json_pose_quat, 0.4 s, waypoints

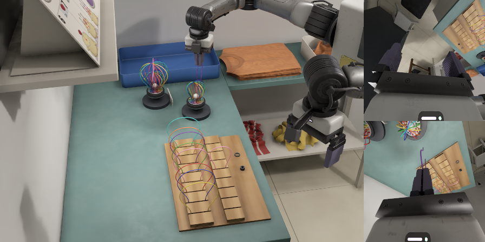R 346 -532 1117, 0 0 -100, -58 81 0, 1. L 620 212 1327, 0 0 -100, 0 -100 0, 94. Base. Camera 1278 666 1976, -46 -65 -60, -80 59 -3
{"right": {"position": [0.346, -0.532, 1.117], "rotation": [0.000, 0.305, -0.952, 0.000], "gripper": 0.001}, "left": {"position": [0.620, 0.212, 1.327], "rotation": [0.000, 1.000, 0.000, 0.000], "gripper": 0.094}, "base": [0.000, 0.000, 0.000]}

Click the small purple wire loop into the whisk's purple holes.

{"right": {"position": [0.319, -0.590, 1.113], "rotation": [0.001, 0.168, -0.986, -0.001], "gripper": 0.000}, "left": {"position": [0.620, 0.213, 1.327]}}
